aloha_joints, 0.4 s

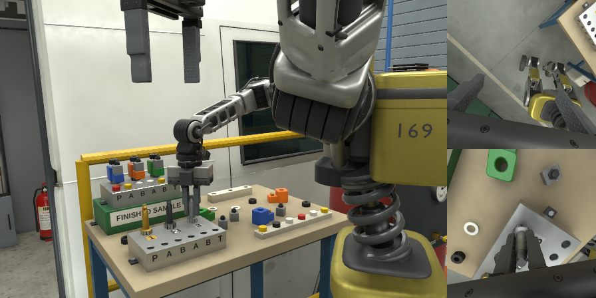R joints 90 39 -107 107 -95 73 148, 412 -143 79, 0 1 -100, -98 -19 0, 15. L joints 16 129 27 126 -33 97 -136, 225 257 412, 0 0 -100, 0 -100 0, 110. Torso joints 445. Base. Camera 0 643 391, 37 -91 -17, -93 -37 -2
[0.279, 2.253, 0.475, 2.203, -0.572, 1.684, -2.371, 1.00, 1.568, 0.675, -1.874, 1.860, -1.659, 1.275, 2.579, 0.14, 0.445, 0.000, 0.000, 0.000]

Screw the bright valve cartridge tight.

[0.279, 2.253, 0.475, 2.203, -0.572, 1.684, -2.371, 1.00, 1.567, 0.675, -1.874, 1.859, -1.658, 1.275, 2.536, 0.34, 0.445, 0.000, 0.000, 0.000]
